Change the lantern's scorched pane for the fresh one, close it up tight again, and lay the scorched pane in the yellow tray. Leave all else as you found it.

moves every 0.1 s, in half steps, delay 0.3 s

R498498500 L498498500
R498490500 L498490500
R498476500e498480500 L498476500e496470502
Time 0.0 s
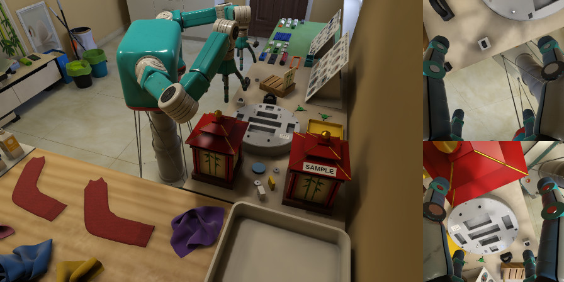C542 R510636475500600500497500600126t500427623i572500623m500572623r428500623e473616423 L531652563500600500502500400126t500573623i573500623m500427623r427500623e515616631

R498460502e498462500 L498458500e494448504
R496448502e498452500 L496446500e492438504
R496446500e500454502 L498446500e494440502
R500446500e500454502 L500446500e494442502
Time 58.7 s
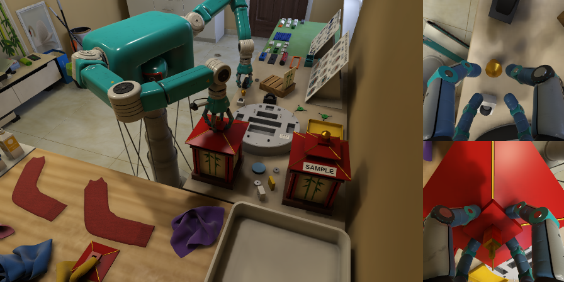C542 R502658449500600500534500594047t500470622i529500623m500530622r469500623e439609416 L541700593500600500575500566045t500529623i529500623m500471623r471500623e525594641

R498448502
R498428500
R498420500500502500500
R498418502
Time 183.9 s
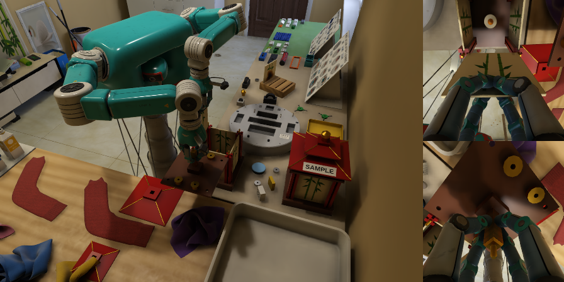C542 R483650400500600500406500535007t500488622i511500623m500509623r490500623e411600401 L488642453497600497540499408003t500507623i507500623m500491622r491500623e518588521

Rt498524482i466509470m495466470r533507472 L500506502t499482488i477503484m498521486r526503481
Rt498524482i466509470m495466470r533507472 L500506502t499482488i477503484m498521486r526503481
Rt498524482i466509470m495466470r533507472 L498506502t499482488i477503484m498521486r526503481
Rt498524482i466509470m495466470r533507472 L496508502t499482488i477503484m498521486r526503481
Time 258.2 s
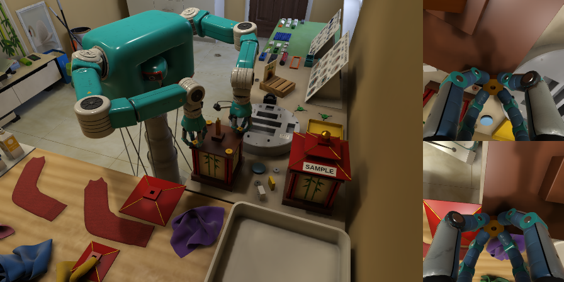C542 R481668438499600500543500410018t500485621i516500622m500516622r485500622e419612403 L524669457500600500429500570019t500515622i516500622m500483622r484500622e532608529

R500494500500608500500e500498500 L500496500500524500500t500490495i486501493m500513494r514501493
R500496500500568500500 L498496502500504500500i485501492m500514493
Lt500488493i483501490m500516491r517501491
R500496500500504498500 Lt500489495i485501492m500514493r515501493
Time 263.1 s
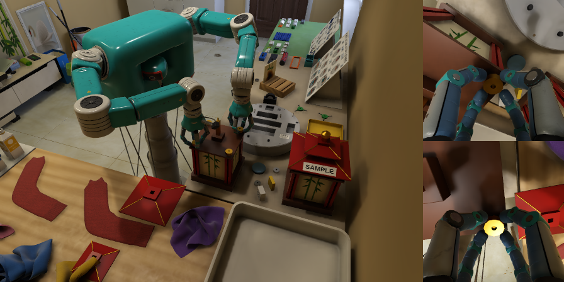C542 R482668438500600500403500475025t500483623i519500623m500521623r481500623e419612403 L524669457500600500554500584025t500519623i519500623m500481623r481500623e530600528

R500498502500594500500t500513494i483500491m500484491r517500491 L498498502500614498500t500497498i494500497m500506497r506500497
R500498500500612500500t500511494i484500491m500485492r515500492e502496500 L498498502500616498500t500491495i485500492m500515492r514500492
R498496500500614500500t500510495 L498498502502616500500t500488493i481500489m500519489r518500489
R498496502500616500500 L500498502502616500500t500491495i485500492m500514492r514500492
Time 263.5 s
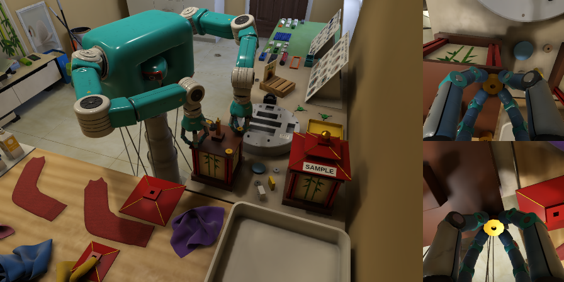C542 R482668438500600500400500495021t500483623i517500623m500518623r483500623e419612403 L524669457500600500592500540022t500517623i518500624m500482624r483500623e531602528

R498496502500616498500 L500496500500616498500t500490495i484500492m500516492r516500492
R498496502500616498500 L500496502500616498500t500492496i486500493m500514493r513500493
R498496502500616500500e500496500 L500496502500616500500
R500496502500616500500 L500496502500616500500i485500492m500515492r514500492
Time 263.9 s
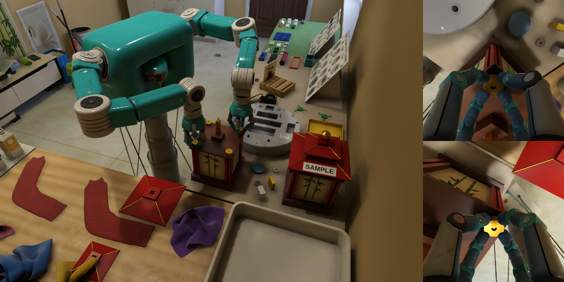C542 R482669438500600500430500572019t500485622i516500622m500517622r484500622e419612403 L524669457500600500590500456019t500516622i516500622m500483622r484500622e531604528

R500496502500614500500 L500496502500614500500i486500493m500514493r513500493
R500496502500616500500t500510495i484500492 L498496502500616498500t500490495i484500492m500516492r516500492
R500496502500618500500i486500492e500496500 L498496502500618498500t500489494i482500490m500518490r518500490
R500496502500616498500 L500496502500616500500t500492496i486500493m500514493r513500493
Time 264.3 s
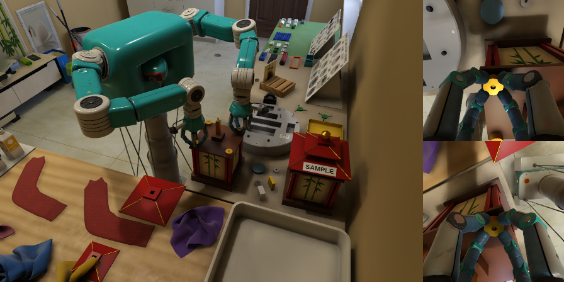C542 R481669438500600500509500600019t500485622i516500622m500517622r484500622e419612403 L524669457500600500524500403019t500516622i516500622m500483622r484500622e532606528

R500496502500616498500t500511494i483500491m500485492r516500491 L500496500502616500500
R500496502500614498500t500513493i481500489m500483490r518500490 L500496502500614500500
R500496502500616498500t500511494i484500491m501485492r516500491 L498496502500614500500t500491496m500515493r515500493
R500496502500616498500t500513493i481500490m501483491r517500490e500496500 L498496502500616498500t500492496m500513493r513500493
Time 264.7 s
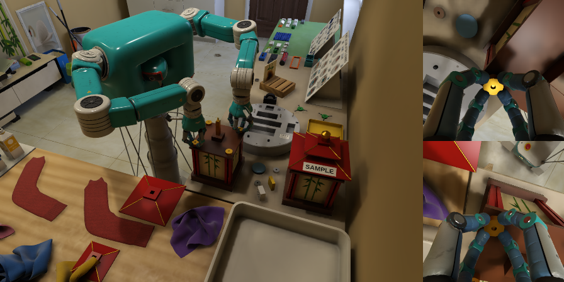C542 R481669438500600500582500557019t500485622i516500622m500517622r484500622e419612403 L524669457500600500441500419019t500516622i516500622m500484622r484500622e532607529

R500496502502616498500t500514492i479500488m501481489r520500488 L500496502500616498500r513500494
R500496502502616500500 L500496502502616500500m500514493
R500496500500616500500t500512494i483499491m501484492r516499491 L500496500502616500500
R500496500500614500500t500510495i485499492m501486493r514499492e500496500 L498496502500616500500
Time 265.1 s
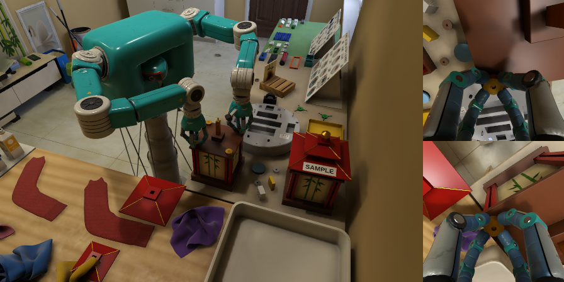C542 R481669438500600499597500474018t500485622i516500622m500517622r484500622e419612403 L524669457500600500400500492019t500516622i516500622m500483622r484500622e532608529

R500496500500616498500i485499492m501486493 L498496502500616498500t500491496r514500493
R500496500500618498500i486499493m501487494r513499493 L500496500500616498500r513500493
R500496500500618500500t500511494i484499492m501485493r516499492 L500496502502610500500
R500496500500616500500t500513493i482499490m501483491r518499490e500498500 L500496502500568500500
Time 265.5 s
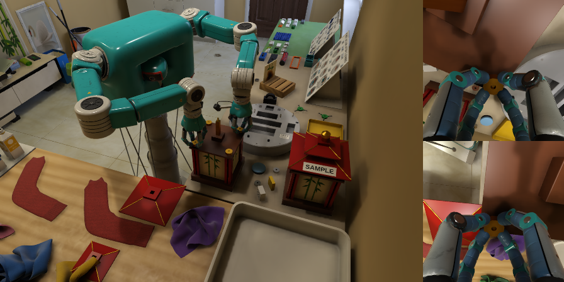C542 R481669438500600500544500410019t500485622i516500622m500517622r484500622e419612403 L524669457500600500429500570019t500516622i517500622m500483622r484500622e532609529

R500496500500608500500t500511494i484499491m501485492r516499491 L498496502500524500500
R500496500498568500500t500513493i482499490m501483491r518499490
Rt500514492i480499488m501481489r520499488
Ri480499488m501481489r520499488
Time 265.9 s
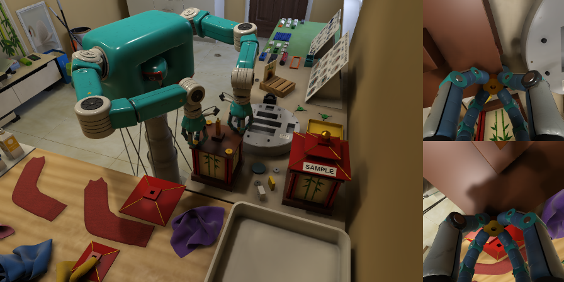C542 R482669438500600500459500409019t500485622i516500622m500517622r484500622e419612403 L524670457500600500493500600019t500516622i517500622m500483622r484500622e532609529

R498496500500500498500m501481489r520499488
Ri480499489m501481490r520499489
hold
hold
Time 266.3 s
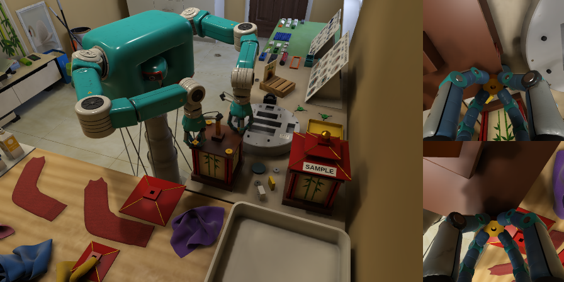C542 R482669438499600500433499425018t500485622i515500622m500517622r484500622e419612403 L524670457500600500495500600019t500516622i517500622m500483622r484500622e532609529

hold
R498496500500496500500t500507496i490499495m500490495r511499495 Lt500496498i493500497m500507497r507500497
R498496500500484500500t500501500i499500500m500499500r501500500 Lt500501500i499500500m500501500r501500500
R498496502500446500500t500499500i501500500m500501500r499500500 L500496500500498500500t500502500i501500500m500499500r499500500
R498496502498406500500t500497500i503500500m500503500r497500500 L500496500500486500500t500503500i503500500m500498500r497500500
R498496502498386502500t500496499i503500499m500503499r497500499 L498498502500448500500t500503500i504500500m500496500r496500500
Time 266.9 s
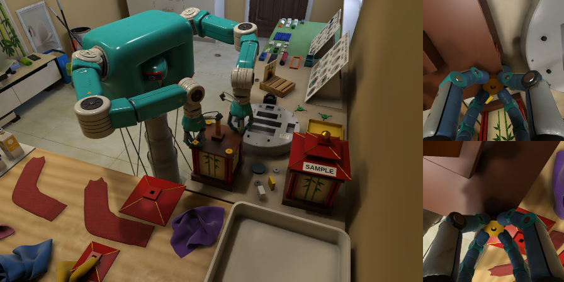C542 R482669438500600500434500425019t500485622i516500622m500517622r484500622e419613403 L524670457500600500495500600020t500516622i517500622m500483622r484500622e532609529

R498498502500384502500t500494500i506500500m500506500r494500500 L498498502500408500500t500505500i505500500m500495500r495500500
R498498502500384500500t500494500i506500500r494500500e500494500 L498498502498388500500m500495500r495500500
R498498502500384500500r496500501 L498496500498384500500t500504500i503500500
R498496502500384500500 L500496500500384500500i502500500
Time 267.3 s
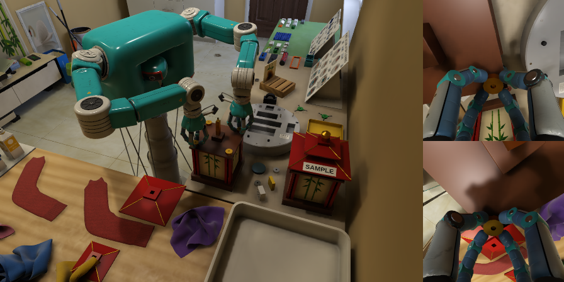C542 R482668438500600499487499401025t500481623i519500623m500520622r481500623e419613403 L524669457500600500477500597025t500519622i520500623m500481623r481500622e532609529

R498496500500384500500 L500496500500384500500t500501501r498500501
R498498500498384500500 L498496500498384500500
R498498500498382500500t500500501 L498496502498382500500m500499500
R498496502500382502500 L498498502498382500500
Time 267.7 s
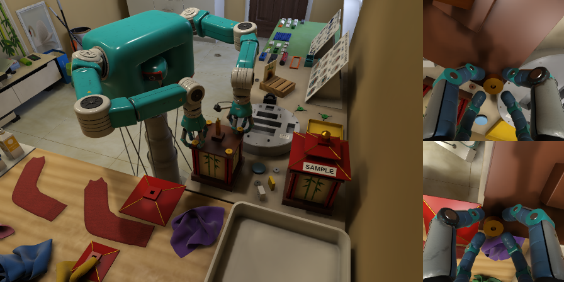C542 R482668438500600500568500426035t500476623i524500623m500524623r476500623e419612403 L524669457500600500412500547034t500524622i524500623m500476623r477500622e532608528

R498496500500384502500 L498498500500384500500
R500498500500386500500 L498498500500386502500
R500498502500384500500e502494500 L500496502498384500500
R500498502498384500500 L500496502498384500500
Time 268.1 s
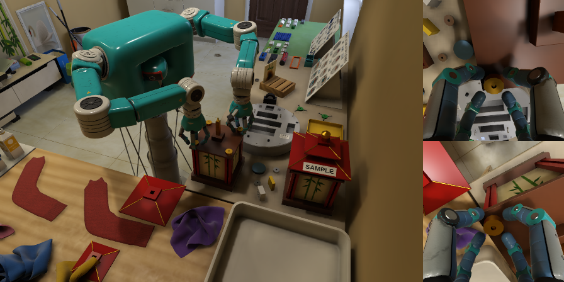C542 R481668438500600500600500505036t500475623i525500623m500525623r475500623e419612403 L524669457501600500408500462035t500524623i524500623m500476623r475500623e532607529

R498496500498384500500 L498496502500384500500e498490500
R498496500500384500500 L498496500500384500500
R498498502500384500500 L498498500498384500500
R500498502500384500500 L500498502498384500500
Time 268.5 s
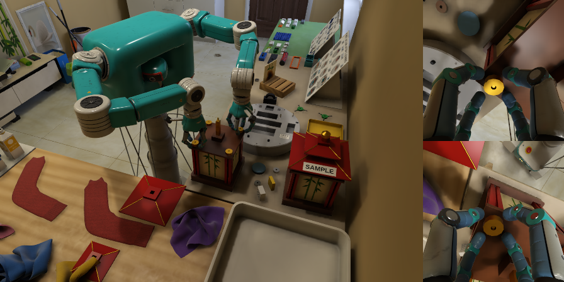C542 R482669438500600500561500579036t500475623i525500623m500525623r475500623e419612403 L524670457500600500469500405036t500524623i524500623m500475623r475500623e532607528

R500496502498384500500 L500496502500384500500
R498496502498384500500 L500496502500384500500
R498496502500384500500e500494500 L498496502498384500500
R500498502500382500500 L498498502498382500500
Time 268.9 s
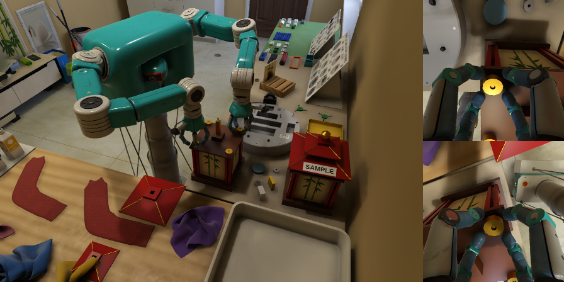C542 R482669438500600500478500598036t500475623i525500623m500525623r475500623e419612403 L524670457500600500553499415036t500524623i524500623m500475623r475500623e531605528

R500498500498384500500 L500498502498384502500
R498498500498384500500 L498498502500384502500
R498496502500392500500 L498496502500384500500
R498496502500432500500 L498496500500384500500
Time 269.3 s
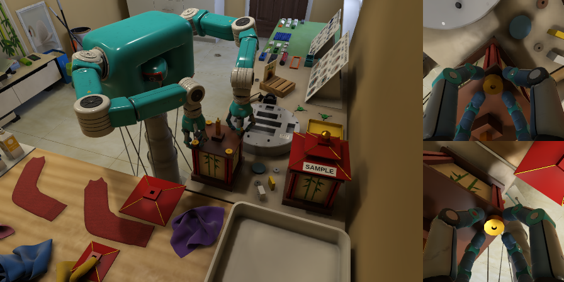C542 R482668438500600500411500546036t500475623i525500623m500525623r475500623e419611403 L524669457501600500599499486036t500524623i524500623m500475623r475500623e531603528

R498498502500476500500 L498496500498392500500
L498498502498432500500
L500496502500474500500
L500496502
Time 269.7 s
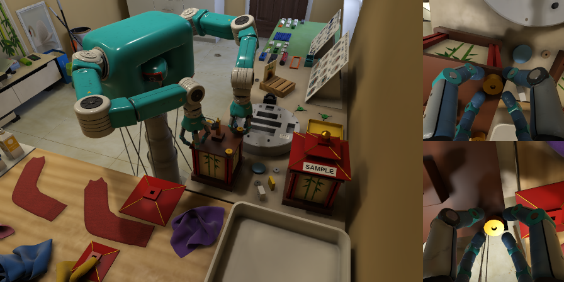C542 R482668438500600500403500476036t500475623i525500623m500525623r475500623e419612403 L524669457500600500574500567036t500524623i524500623m500475623r475500623e530602528

hold
Rt500505500i497500501m500497501r504500500 L498498502500502500500t500495500i496500500m500503500r505500500
Rt500506500i490500501m500490501r505500500 L498498502500504500500t500494500i491500500m500510500
Rt500506500r505500500 L498498502500506500500t500494500i496500501r506500500
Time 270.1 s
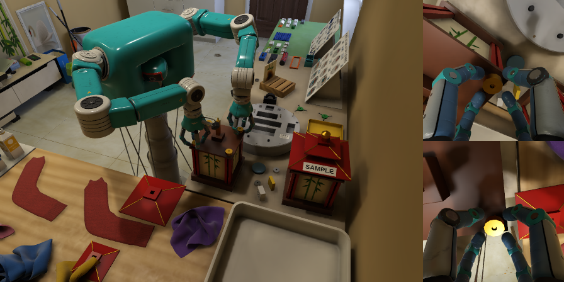C542 R482669438500600500403500474036t500475623i525500623m500525623r475500623e419612403 L524669457500600500550500586036t500524623i524500623m500475623r475500623e530601528

R498496500500502500500t500506500i494500500m500494500r505500500 L500496502500508500500t500494500i495500500m500504500r506500500
R498496500500504500500i496500499m500498499r505500500 L500496500500516500500i496500500m500504500r506500500
R500496502500508500500t500502499i495500498m500495498r502500499 L500498502500554500500t500496498i494500497m500506497r505500497
R500498502500516500500t500506497i489500495m500488495r508500496 L498498502500592500500t500491495i486500493m500515493r512500493
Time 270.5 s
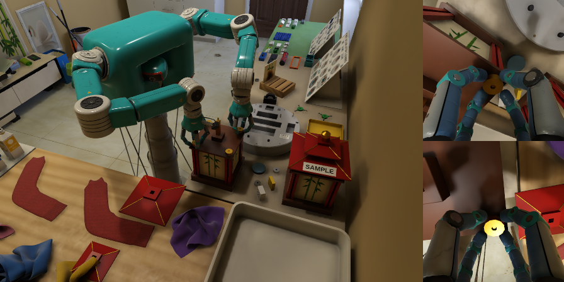C542 R482669438500600500403500475025t500481624i519500624m500519624r479500623e419612403 L524670457500600500553500585024t500519623i519500623m500481623r479500623e530601528

R500498502500554500500t500509494i483500491m500482491r513500493 L498498500500610498500t500488493i481500489m500520489r517500490
R498496502500594500500t500510495i482500491m500481491r514500493e500492500 L500496500500616498500t500491495i485500493m500516492r513500493
R498496502500610500500t500511494i482500490m500480489r515500492 L500496500500616500500t500491495
R500496502500614498500t500510495i483500491m500482490r513500493 L500496502500616500500
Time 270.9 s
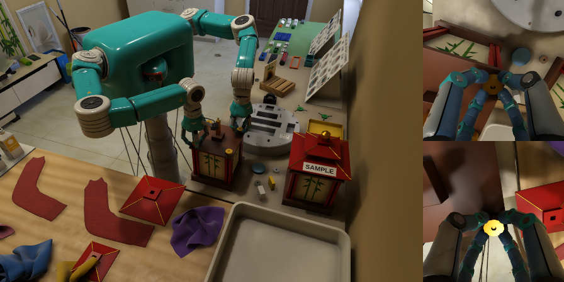C542 R482669438500600500402500481021t500484623i516500624m500517624r482500623e419612403 L524670457500600500581500559020t500516623i517500623m500483623r483500622e531602528

R500496502500616498500m500482491 L500496502500616498500t500490495i484500492m500517491r513500493
R500496502500616500500i482500491m500481490r514500493 L500496500500616498500t500491495i486500493m500516492r512500494
R500496502500616500500i483500491m500482491r513500494 L500496500500616498500t500490495i485500492m500517491r513500493
R500496502500616500500i482500490m500481490r514500493e500496500 L500496502500616498500t500491495i486500493m500516492r512500494
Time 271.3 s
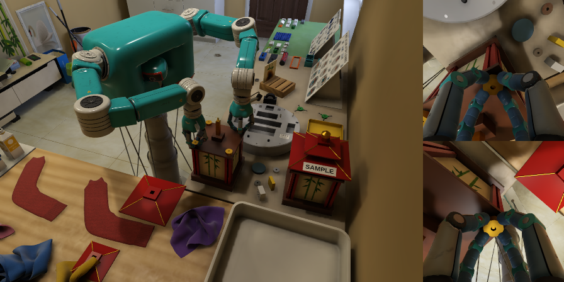C542 R481669438500600500416500555019t500484623i516500623m500516623r484500622e419612403 L524670457500600500597500476019t500516622i516500623m500484623r484500622e531604528

R500496502500616498500t500512494i480500489m500479489r516500492 L500496502500616500500t500490494i484500491m500518490r514500492
R500496502500616498500t500511494i482500490m500481490r514500493 L500496502502614500500t500488493i482500489m500520488r517500491
R500496500500616500500t500512494i480500489m500479489r516500492 L498496500500616498500t500486492i480500488m500522487r519500489
R500496500500616500500t500514493i478500487m500477487r518500490 L498496500500616498500r519500490
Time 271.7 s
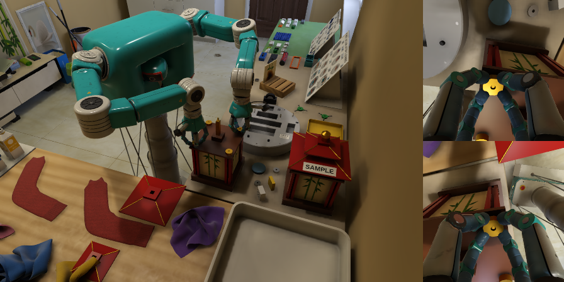C542 R481669438500600500488500599019t500484623i516500623m500516623r483500622e419612403 L524670457501600500544499410019t500516622i516500623m500484623r484500622e532605528

R500496500500616500500t500514492i477500486m500476485r519500489e500496500 L500494502500616500500t500488494i482500490m500519489r516500491
R498496500500616498500m500476486 L498494502502616500500t500490495i484500492m500517491r514500493
R498496500500616498500 L498496502500616500500t500491495i487500493m500515492r512500494
R500496500500616500500 L500496502500616500500
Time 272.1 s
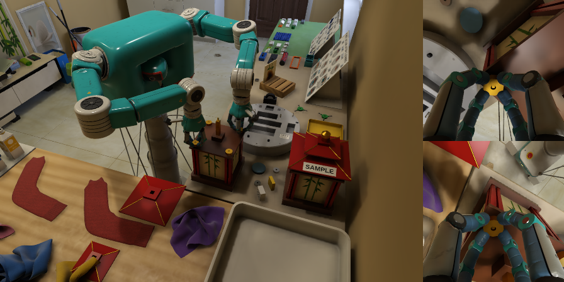C542 R481669438500600500568500573018t500484623i515500623m500516623r484500622e419613403 L524670457501600500461500408018t500515622i516500622m500484622r484500622e532607528

R500496502500616500500e502496500 L500496502500616498500i486500493
R498496502500616500500 L498496500500616498500
R498494500500616500500 L500494502502616500500
R498496500500616500500t500512494i480500489m500479488r516500492 L500496502502616500500t500491496m499515492
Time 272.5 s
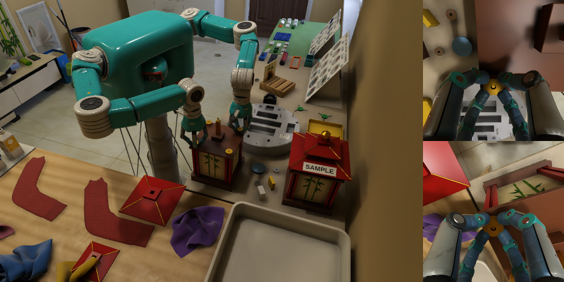C542 R481669438500600500600500496018t500484622i515500623m500516623r484500622e419613403 L524670457500600500404500470019t500516622i516500622m500484622r484500622e532608529

R498496502500616498500t500510495i483500491m500483490r512500494 L498496502500616500500t500489495i484500491m499517491r514500493
R498496502500616500500t500511494i481500490m500480489r514500493e500496500 L500496502500614500500t500488494i482500490m499519489r516500492
R498496502500616500500t500510495i483500491m500482490r512500494 L500496502500616498500t500491496i486500493m499515492r512500495
R498496502500614500500 L500496502500608498500m499515492
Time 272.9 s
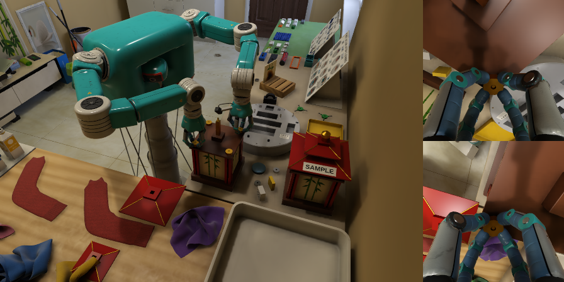C542 R482669438500600500561500421018t500484622i515500623m500516623r484500622e419613403 L524670457500600500416500554019t500516622i516500622m500484622r484500622e532609529

R498496502500616498500 L500496502502568498500m499515492
R498496502500610498500i482500491m500481490r514500494 Lt500489494i483500491m499517490r514500492
R498496502500568500500i483500491m500482490r513500494 L498496502500504500500t500487493i481500489m499519489r516500491
R500496502500524500500 Lt500486492i479500488m499521487r518500490
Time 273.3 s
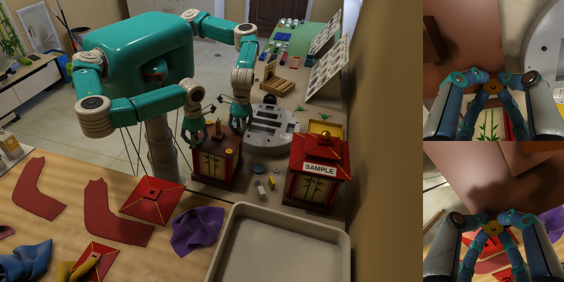C542 R482669438500600500480500402019t500484622i515500623m500516623r483500622e419612403 L524670457500600499484501599019t500516622i516500622m500484622r484500622e532610529

R500496502500504500500 Lt500489494i482500491m499518490r514500493
Lt500491496i486500493m499515492r511500495
Lm499515492
Lm499515492
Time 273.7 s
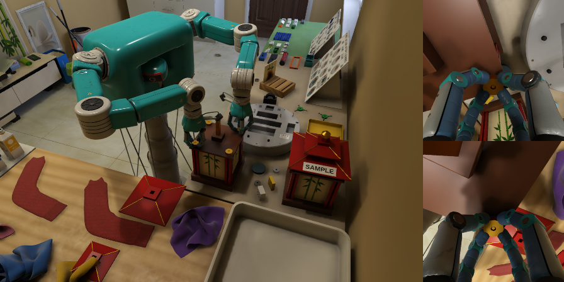C542 R482669438500600500434500425019t500484623i515500623m500516623r483500622e419613403 L524670457500600500495500600018t500516622i516500622m500484622r484500622e532610529

Lm499515492
L498494502
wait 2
R498496502500496500500t500505498i491500496m500490496r507500497 Lt500495498i493500497m499508497r506500498
R498496502500486500500t500499500i499500500m500499500r501500500 Lt500500499i499500500m500501500r501500500
R498496502500448500500t500498500i501500500m500501500r499500500e500492500 L500494502500496500500t500502500i501500500m500499500r499500500
R498496502500408500500t500497500i503500500m500503500r497500500 L498496502500486500500t500503500i503500500m500498500r497500500
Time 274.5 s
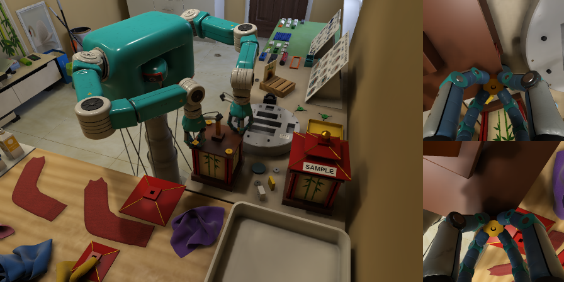C542 R482669438500600500434500425019t500484623i515500623m500516623r483500622e419613403 L524670457500600500495500600019t500516623i516500622m500484622r484500622e532610529

R498496502500388500500t500497499i503500499m500503499r496500499 L498496502498448500500t500504500i503500499m500497499r496500499
R498498502500384500500t500493500i509500499m500509499r492500500 L498498502498408500500t500508500i508500499m500492499r491500499
R498498502500382500500t500492500i511500499m500511499r490500500 L500498502500388500500t500508500i509500500m500491500r491500500
R498498502498382500500t500493501i509500500m500508500r493500501 L498498500500384500500
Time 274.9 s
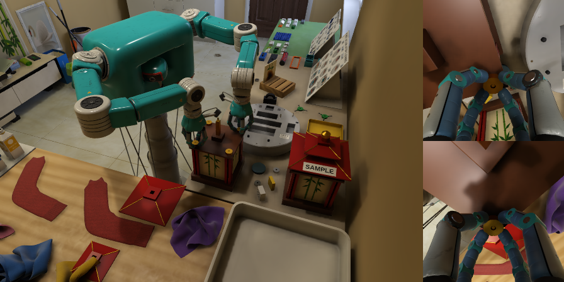C542 R482669438500600500466500406023t500482623i518500624m500518624r481500623e419612403 L524669457500600500490500600023t500518623i518500623m500482623r482500623e532609529

R498498500498384500500i505500500 L498496500498384500500t500504501
R498496500500384500500m500501500e500494500 L498496502498382500500
R498496502500384502500t500499500 L500496502498382502500t500501500
R498496502498384500500 L498498500498384502500
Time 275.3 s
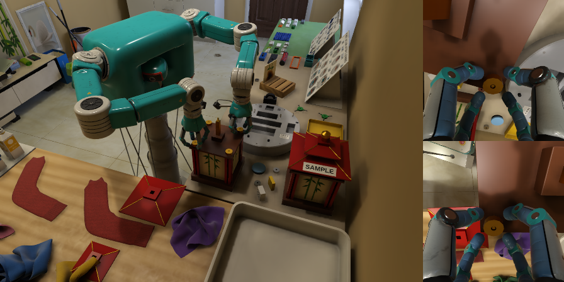C542 R481669438500600500550500414040t500474623i527500623m500528623r473500623e419613403 L524670457500600500424500565039t500526623i526500622m500474623r474500623e532609529

R498498502500384500500 L498498500500384500500
R498498500500384502500 L498498502500384500500
R500498500498384500500e502498500 L500496502498384500500e496488500
R500496502500384500500 L500496502498384500500
